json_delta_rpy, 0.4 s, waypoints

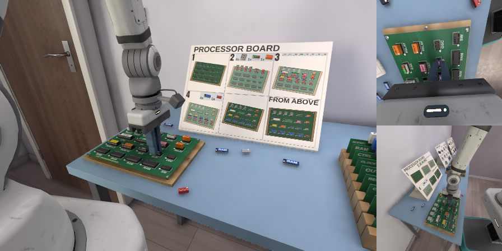R 418 -28 37, -1 -1 -100, -97 26 0, 8. Base. Camera -12 -221 324, 88 20 -44, 19 -98 -6

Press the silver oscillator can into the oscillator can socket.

{"arm": {"position": {"x": -1.3, "y": -1.3, "z": 3.2}, "rotation": {"roll": 0.0, "pitch": 0.0, "yaw": 0.2}, "grip": 0.16}}
